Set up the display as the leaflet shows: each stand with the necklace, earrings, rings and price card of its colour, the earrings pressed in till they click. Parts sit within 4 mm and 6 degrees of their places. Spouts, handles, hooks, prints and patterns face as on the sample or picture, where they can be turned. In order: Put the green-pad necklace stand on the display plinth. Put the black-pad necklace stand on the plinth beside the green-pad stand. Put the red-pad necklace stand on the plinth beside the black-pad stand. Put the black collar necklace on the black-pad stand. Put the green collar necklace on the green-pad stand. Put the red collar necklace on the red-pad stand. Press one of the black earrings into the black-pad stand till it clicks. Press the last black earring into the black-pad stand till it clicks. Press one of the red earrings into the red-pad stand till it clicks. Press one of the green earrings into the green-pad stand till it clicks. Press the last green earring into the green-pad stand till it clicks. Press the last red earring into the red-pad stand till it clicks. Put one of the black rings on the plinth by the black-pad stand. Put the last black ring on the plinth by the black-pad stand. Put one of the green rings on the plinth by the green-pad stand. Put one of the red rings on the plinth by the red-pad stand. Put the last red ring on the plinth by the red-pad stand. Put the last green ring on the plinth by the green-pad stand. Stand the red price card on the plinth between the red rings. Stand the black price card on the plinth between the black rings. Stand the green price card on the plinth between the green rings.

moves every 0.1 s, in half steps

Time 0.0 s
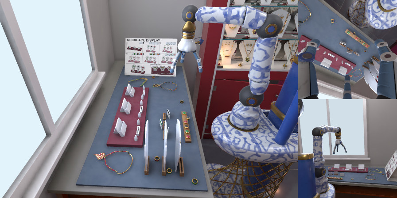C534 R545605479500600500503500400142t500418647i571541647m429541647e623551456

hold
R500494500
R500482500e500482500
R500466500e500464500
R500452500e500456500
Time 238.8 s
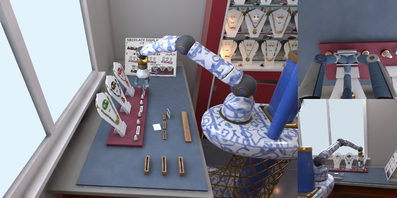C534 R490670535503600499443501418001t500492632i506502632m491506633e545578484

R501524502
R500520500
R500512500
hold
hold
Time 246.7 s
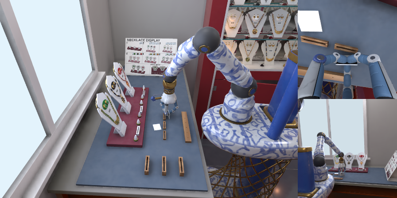C534 R526680479500600500532500595002t500491632i507503632m491505632e553557431

R500484500
R500468500500498500500e516490486
R498454501499492498500e523484488
R490450502500482500500e526478495
R481466506500462500500e517484508
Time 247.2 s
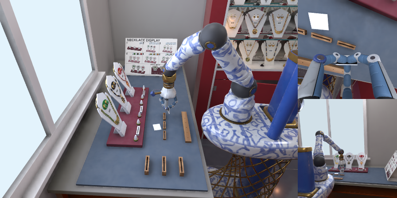C534 R525670479499600500522500597002t500491632i507503632m491505632e558553429

R475486507500444500500e501494517
R471494508500436500500
R470494507500432500500
R470496507500432500500
R468496507500434500500
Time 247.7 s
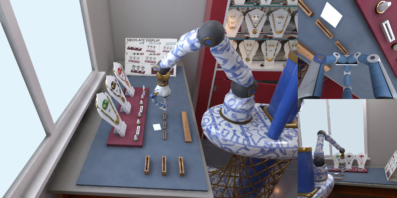C534 R517669481500600500462500593002t500491632i507503632m491505632e558552435

R469494509500434500500
R469494509498432501500
R468496507499432503500
R468496507501434502500
R471494508500434500500e491508515
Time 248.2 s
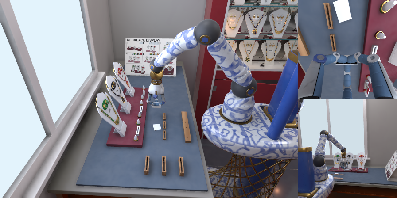C534 R508667483500600500415500552002t500491632i507503632m491505632e556552441

R471494508500432500500
R468496507501432502500
R470496507500434500500
R471496508500434500500
R469494509500434500500
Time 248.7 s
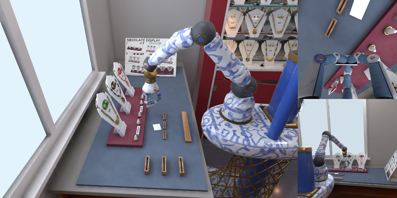C534 R500666485500600500400500491002t500491632i507503632m491505632e554555447

R468494507498432501500
R468496507498432501500
R469496509501432502500
R470494507501434502500
R472494506501440502500e489510514
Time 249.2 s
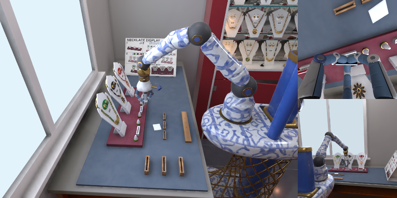C534 R491665487500600500425500434002t500491632i507503632m491505632e551557454

R476496506500448500500
R482498504500460500500
R488498503500474500500
R495498502500486500500
hold
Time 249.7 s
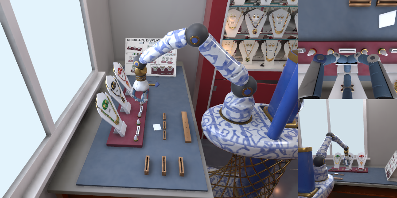C534 R488664488501600500445500416002t500491632i507503632m491505632e550559456

hold
hold
R499514498499500498500
R497528497498498496500
R497532497499498494500
R499530498499498494500
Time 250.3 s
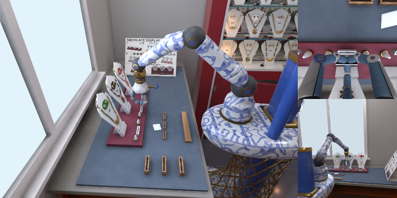C534 R487669487504600499446501416002t500491632i507503632m491505632e547562457

R499524498
R500520500
hold
R500504500
hold
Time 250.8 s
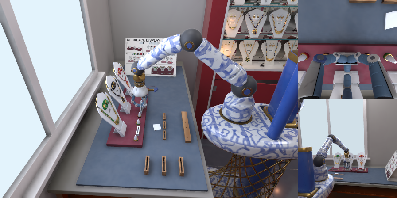C534 R487673487505600499447502415002t500491632i507503632m491505632e545565457

hold
R500506500
R500512500
R500510500
hold
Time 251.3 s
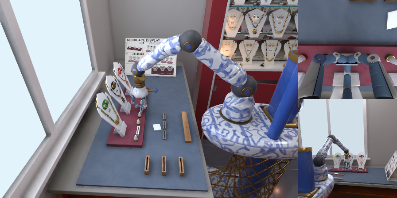C534 R487675487505600499447502416002t500491632i507503632m491505632e544566458

hold
Rt500505496i492496493m509495493
R500498500t500498498i500501496m502499496
Rt500491500i508506499m494504499
Rt500488501i511508501m491505501
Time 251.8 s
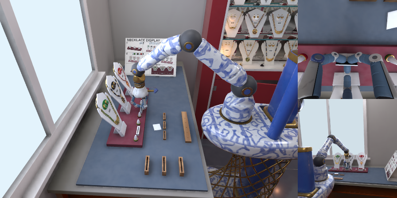C534 R487675487505600499447502416011t500486631i510506630m488507631e544565458

Rt500490502i512508503m491506502
Ri506503502m495503502
R500496500t500499500m499501500
R502478499
R502460499500502500500
